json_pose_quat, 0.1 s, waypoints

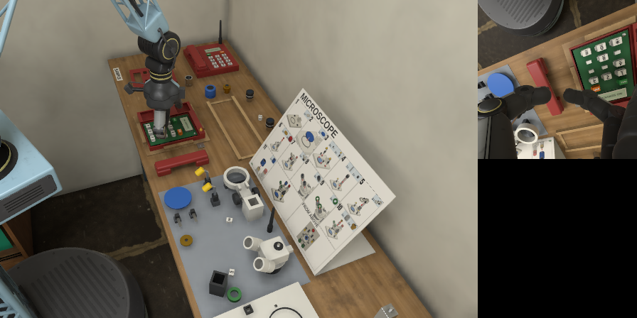R 519 -47 120, -9 -4 -100, 73 68 -9, 17, tips 0 -21 158, 30 123 159, 0 19 160, -30 123 158. Base. Camera 21 -802 933, 51 46 -72, 70 -71 5
{"arm": {"position": [0.519, -0.047, 0.120], "rotation": [0.033, -0.398, -0.916, 0.035], "gripper": 0.017, "thumb": [0.000, -0.021, 0.158], "index": [0.030, 0.123, 0.159], "middle": [0.000, 0.019, 0.160], "ring": [-0.030, 0.123, 0.158]}, "base": [0.000, 0.000, 0.000]}

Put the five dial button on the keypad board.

{"arm": {"position": [0.468, -0.131, 0.157], "rotation": [0.085, -0.534, -0.838, 0.078], "thumb": [0.000, -0.022, 0.158], "index": [0.030, 0.125, 0.156], "ring": [-0.030, 0.125, 0.157]}}
